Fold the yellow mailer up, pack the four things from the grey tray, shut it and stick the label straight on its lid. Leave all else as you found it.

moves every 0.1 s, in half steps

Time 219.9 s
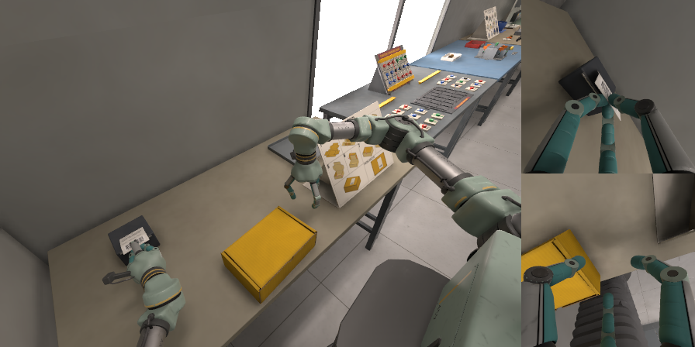C540 R532641388508600495598491482075t500454646i539523647m461523646e597591399 L400645349435521573486402516000t500508646i506496646m494496646e452618238

L520428476
L516450485
L509474490
hold
hold
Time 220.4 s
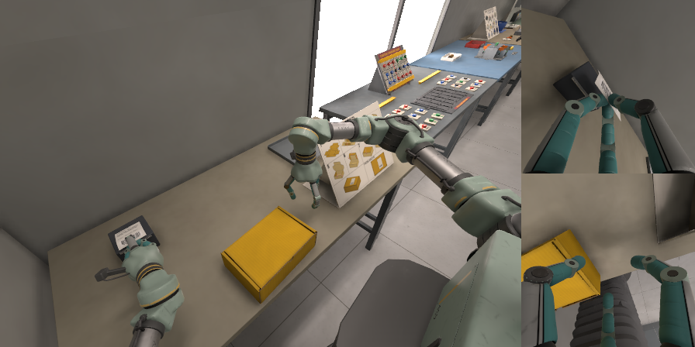C540 R532641388509600495598491482075t500454646i539523647m461523646e597591399 L403636346435521573486402516000t500508646i506496646m494496646e451612234

hold
hold
hold
L504494499
L504492499
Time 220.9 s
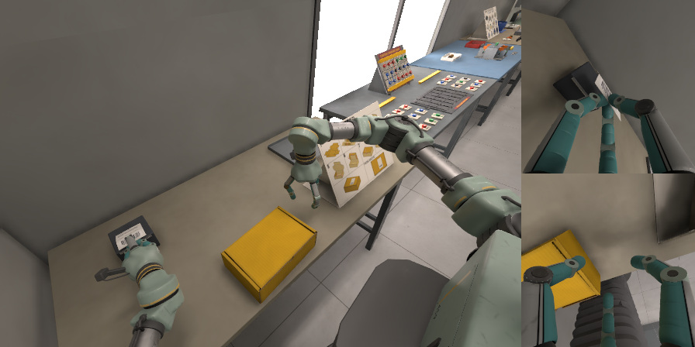C540 R532641388509600495598491482075t500454646i539523647m461523646e597591399 L402636346435521573486402516000t500508646i506496646m494496646e451612234

hold
hold
hold
hold
B494504497
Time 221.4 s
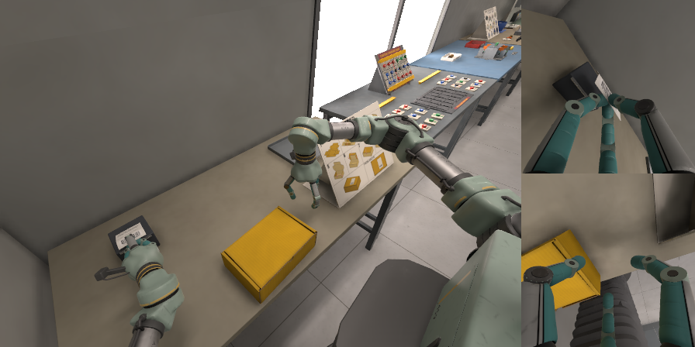C540 R532641388509600495598491482075t500454646i539523647m461523646e597591399 L403636346435521573486402516000t500508646i506496646m494496646e451612234

B483512491
B470522483
B461529479
B458532477
B462529479
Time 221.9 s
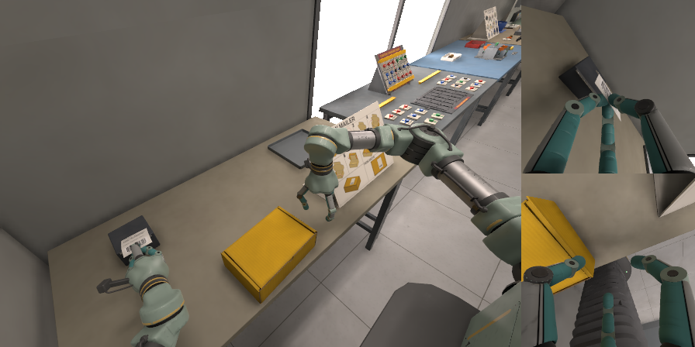C540 R543640372508600495597491476075t500454646i539523647m461523646e608591379 L411635337439520577488402516000t500508646i506496646m494496646e452611222

B471521484
B485511492
L502504514
hold
hold
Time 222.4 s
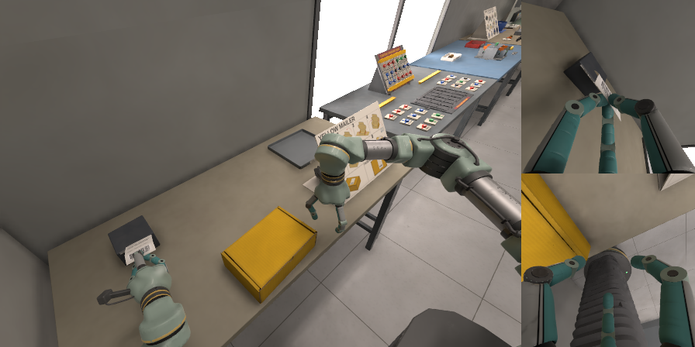C540 R546642365508599494596491473075t500454646i539523647m461523646e612591369 L414637335442521578488402517000t500508646i506496646m494496646e452612219

hold
hold
hold
hold
hold
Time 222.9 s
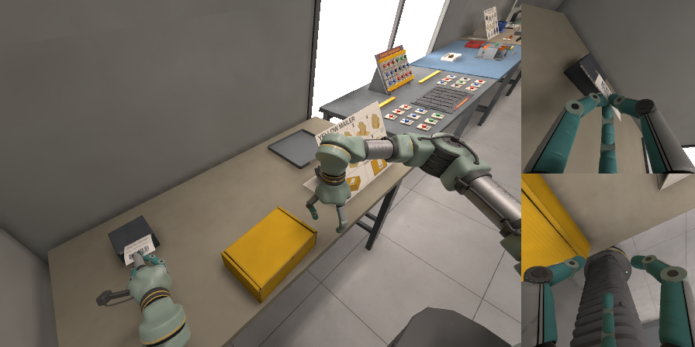C540 R547641364508600495596491473075t500454646i539523647m461523646e612591369 L414636333441520578488402517000t500508646i506496646m494496646e452612218

hold
hold
hold
hold
hold
